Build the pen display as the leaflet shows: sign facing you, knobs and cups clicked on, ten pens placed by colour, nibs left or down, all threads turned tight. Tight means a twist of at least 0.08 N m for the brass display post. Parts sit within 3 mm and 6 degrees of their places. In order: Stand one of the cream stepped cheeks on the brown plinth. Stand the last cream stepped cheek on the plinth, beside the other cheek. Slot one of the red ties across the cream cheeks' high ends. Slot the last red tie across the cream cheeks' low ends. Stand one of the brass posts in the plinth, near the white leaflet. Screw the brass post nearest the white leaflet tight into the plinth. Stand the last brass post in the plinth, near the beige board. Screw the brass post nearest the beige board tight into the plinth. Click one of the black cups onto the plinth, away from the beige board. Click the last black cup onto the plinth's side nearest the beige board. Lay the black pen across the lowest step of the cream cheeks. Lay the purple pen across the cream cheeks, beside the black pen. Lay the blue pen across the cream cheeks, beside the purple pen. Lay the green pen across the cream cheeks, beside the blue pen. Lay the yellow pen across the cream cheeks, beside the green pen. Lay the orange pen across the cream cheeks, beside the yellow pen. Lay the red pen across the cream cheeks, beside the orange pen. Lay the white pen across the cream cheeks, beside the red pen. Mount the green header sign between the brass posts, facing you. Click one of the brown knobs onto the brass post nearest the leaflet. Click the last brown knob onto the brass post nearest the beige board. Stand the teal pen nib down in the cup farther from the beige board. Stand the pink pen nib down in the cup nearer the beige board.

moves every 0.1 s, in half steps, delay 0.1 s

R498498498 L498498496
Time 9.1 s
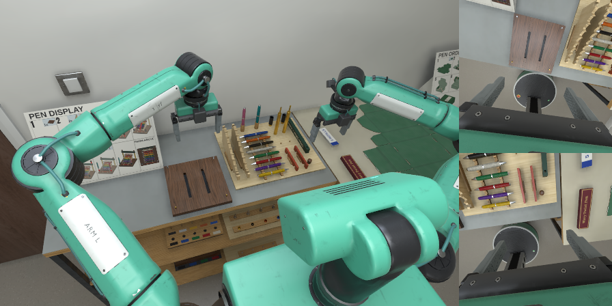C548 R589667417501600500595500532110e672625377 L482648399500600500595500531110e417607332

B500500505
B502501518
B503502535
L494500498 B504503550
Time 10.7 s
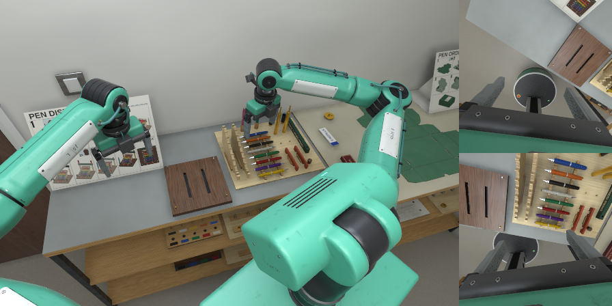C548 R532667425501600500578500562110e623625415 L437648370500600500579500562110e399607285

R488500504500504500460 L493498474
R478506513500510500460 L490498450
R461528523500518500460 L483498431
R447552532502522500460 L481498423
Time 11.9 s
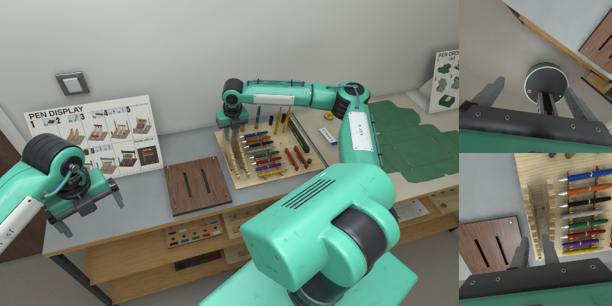C548 R508696441501600500595499530024e600632423 L426648327500600501579500561110e389613246

R498516502500502502500e488502502 L487498430
L488498442
L493498464
hold
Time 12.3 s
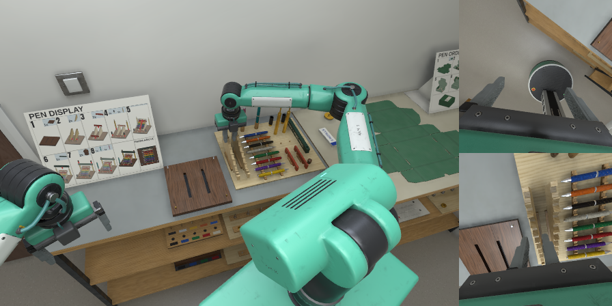C548 R507699442500600500596500529024e598633424 L423648313500600501579500562110e389617231

hold
hold
hold
hold
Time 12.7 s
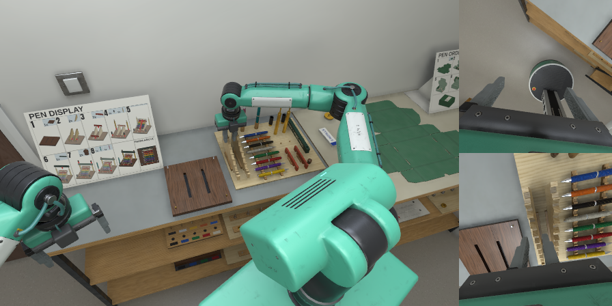C548 R507700442500600500596500529024e598633424 L423648313500600500579500562110e389618229

R500496496 L502498496
R500496496 L502496496
R502496496
hold
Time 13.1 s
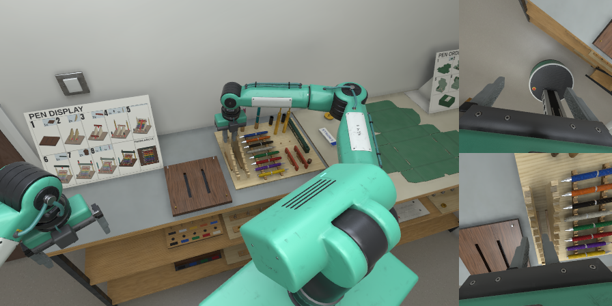C548 R507699442500600500596500529024e598633424 L423648313500600500579500562110e389618229

hold
hold
R502512500
R502528500
R502540500
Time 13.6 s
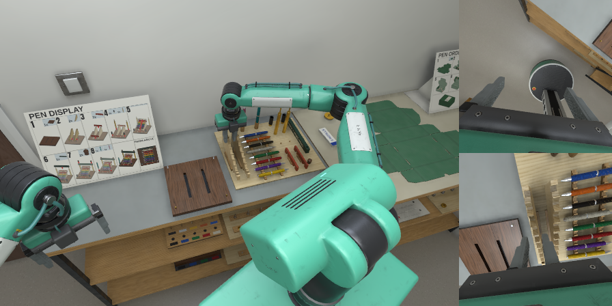C548 R507700441500600500596500529024e598634423 L423648313500600500579500562110e389618229

R502542502
R502538500
R502526498
R502516498
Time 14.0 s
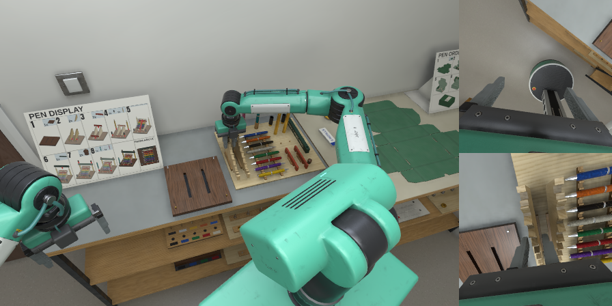C548 R507709442500600500596500529024e598638424 L423648313500600500579500562110e389618229

R502508498
hold
hold
R502498500500500500476
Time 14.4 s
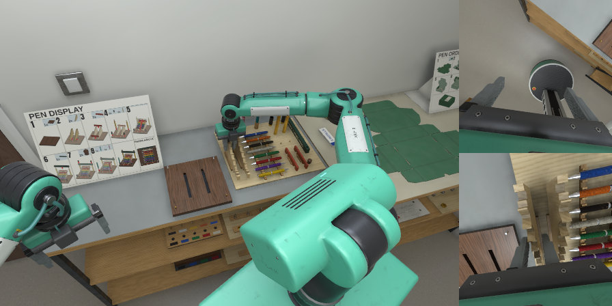C548 R507711442500600500596500529024e598639424 L423648313500600500579500562110e389618229

hold
hold
R500498498
hold
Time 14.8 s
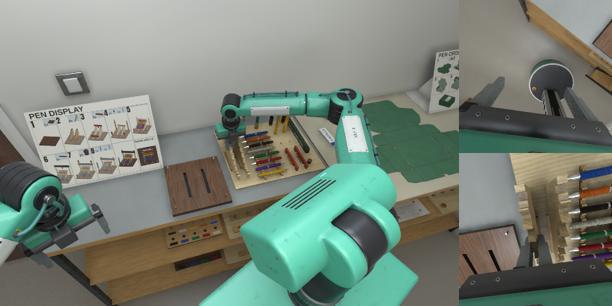C548 R507711442500600500596500529010e598639424 L423648313500600500579500562110e389618229

hold
R500476498
R494456492e490478500
R467452473
R438464450
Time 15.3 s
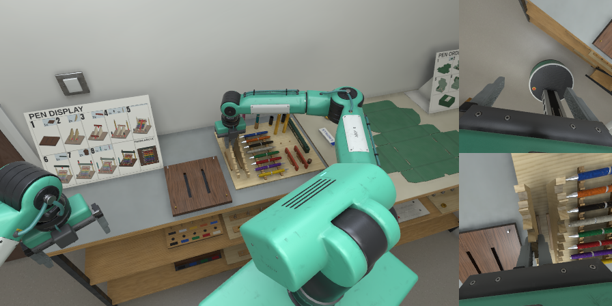C548 R507707442500600500596500529010e597637424 L423648313500600500579500562110e389618229

R418476437
R414486435e416490503
R415494435e410490499
R417496435 L502498498
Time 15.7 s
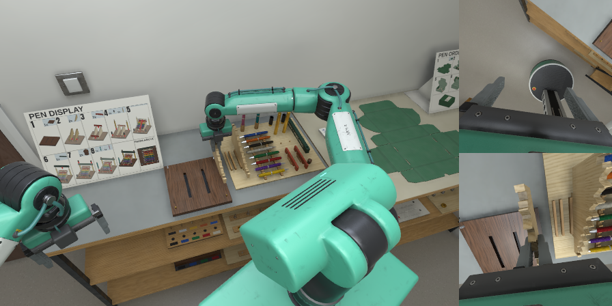C548 R494702432501600500596499529010e584634425 L423648313500600500579500562110e389618229

R417500433
R420502437
R430508447
R442514456e431504487
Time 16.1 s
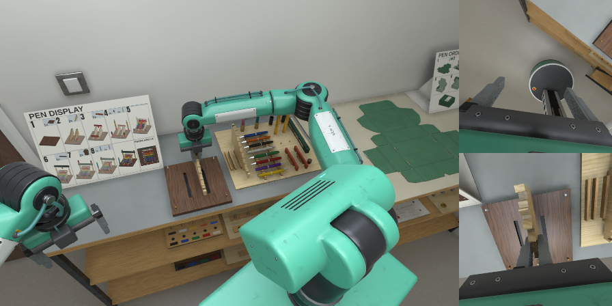C548 R474702417501600500596499529010e566634423 L423648313500600500579500562110e389618229

R465520471e454504490
R485520487e474510495
R498514496e490512498
Re496510500
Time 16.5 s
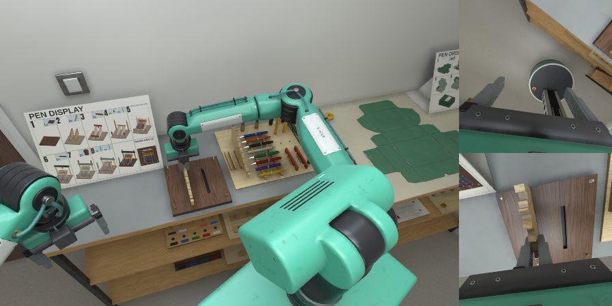C548 R465707410501600500596499529010e556635421 L423648312500600500579500562110e389618229

hold
hold
hold
hold
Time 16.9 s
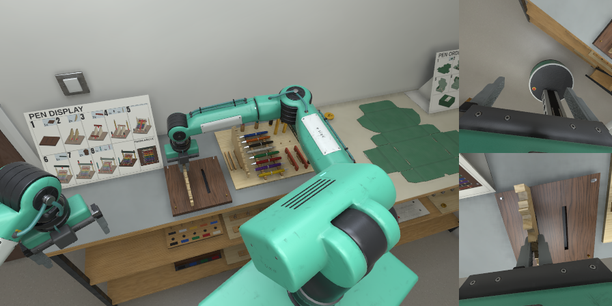C548 R465707410501600500596499529010e556636421 L423648312500600500579500562110e389618229

R504496500
R504496502
hold
hold
hold
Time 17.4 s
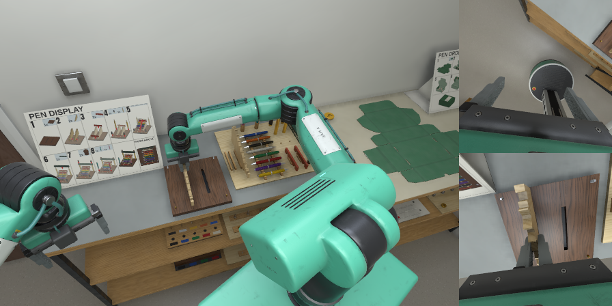C548 R465707410500600500596499529010e557636422 L423648312500600500579500562110e389618229

hold
R504500498
hold
R504502498
R502504498
R502506500
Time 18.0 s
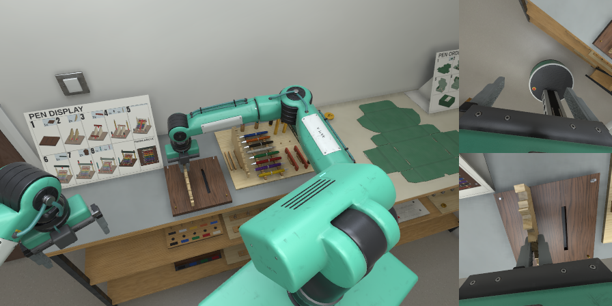C548 R465708410500600500596499529010e557636422 L423648312500600500579500562110e389618229

R502508500
R504508500
R504508498
R502508500
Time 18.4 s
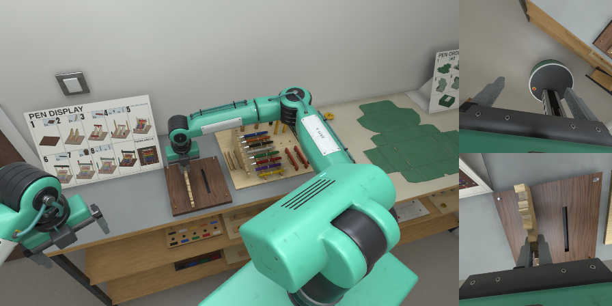C548 R465710410500600500596500529010e557637422 L423648312500600500579500562110e389618229

R502508500
R502508500
R502506500
R502502500
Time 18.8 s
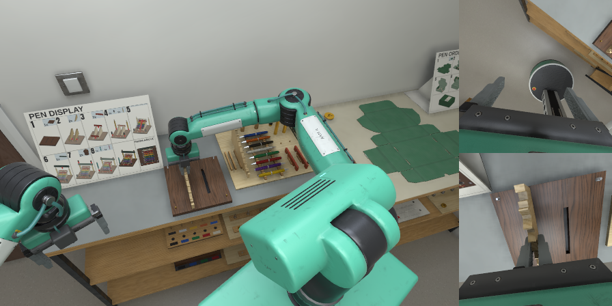C548 R465712410501600500596499529010e556639422 L423648312500600500579500562110e389618229

hold
hold
R502500500500500500510
hold
hold
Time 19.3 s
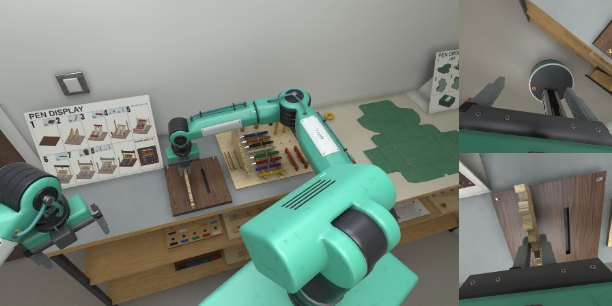C548 R465712410501600500596499529018e556639422 L423648312500600500579500562110e389618229

hold
R504484498 L504498498
R504460498
R512438506e508466500
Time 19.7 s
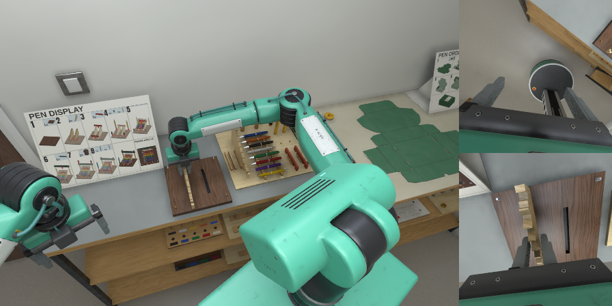C548 R465712410501600500596499529020e556638422 L423648312500600500579500562110e389618229

R531428517
R555434534500500500504
R578456549
R594474560
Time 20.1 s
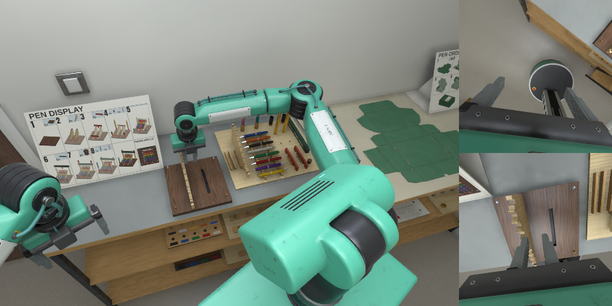C548 R473697415501600500596499529024e563632423 L423648312500600500579500562110e389618229

R598484562e590494507
R596490560e588496503
R596492560e586502499
R596496560e586504495
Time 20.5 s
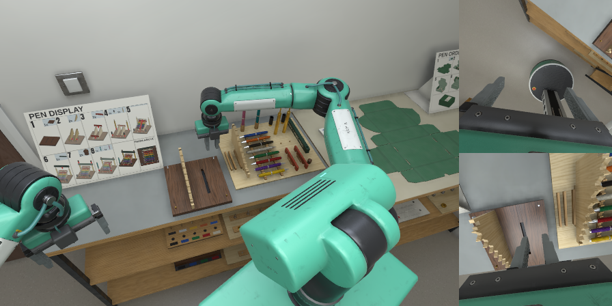C548 R490695427500600500596500529024e583630424 L423648313500600500579500562110e389618229

R594500560
R588504557
R578512549
R557516536
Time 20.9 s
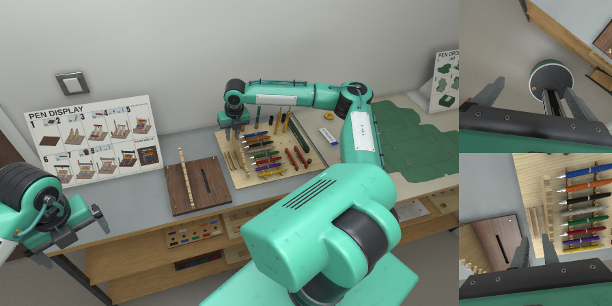C548 R511695441500600500596500529024e601632423 L423648312500600500579500562110e389618229

R533522519
R512520506
hold
hold
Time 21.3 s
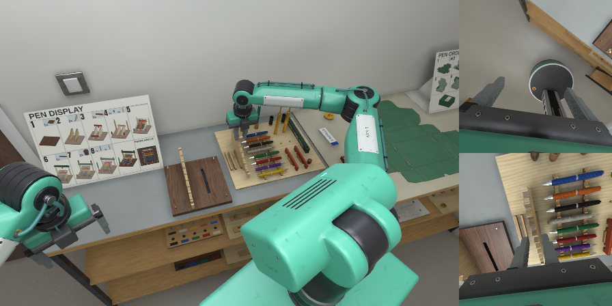C548 R517699445501600500596499529024e607635422 L423648313500600500579500562110e389618229

hold
R502498500
hold
hold
